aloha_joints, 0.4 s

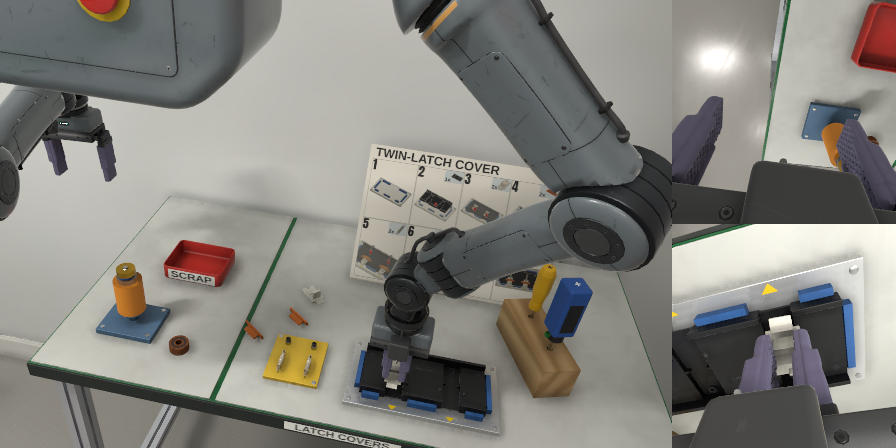R joints -19 52 -41 96 -22 -40 -101, 176 -341 874, 7 -1 -100, 5 100 0, 17. L joints -10 -5 14 110 4 -100 -18, 360 308 1048, 0 -6 -100, -1 -100 6, 94. Torso joints 726. Base. Camera -504 -308 1614, 82 11 -56, 19 -98 8
[-0.173, -0.089, 0.240, 1.921, 0.065, -1.744, -0.323, 1.00, -0.334, 0.915, -0.712, 1.684, -0.392, -0.705, -1.762, 0.18, 0.726, 0.000, 0.000, 0.000]

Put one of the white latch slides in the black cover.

[-0.173, -0.089, 0.240, 1.921, 0.065, -1.744, -0.323, 1.00, -0.313, 0.913, -0.733, 1.643, -0.384, -0.670, -1.823, 0.09, 0.726, 0.000, 0.000, 0.000]
